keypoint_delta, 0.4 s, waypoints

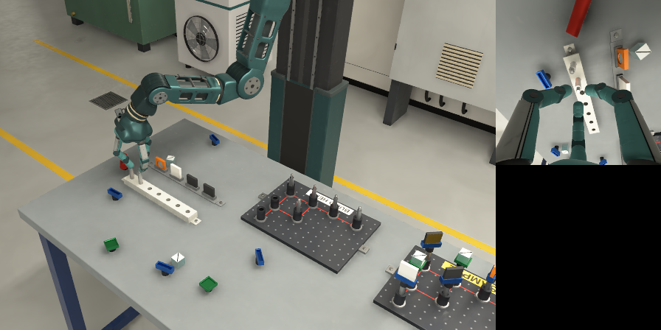R -291 827 1138, 1 100 0, 100 -1 9, 25, tips 0 -21 152, 18 10 152, -18 11 152. Base. Camera 1768, 1 59 81, 100 -2 0

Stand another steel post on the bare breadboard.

R500533501495500499504500499t500500500i501501500m500500500 B500500500
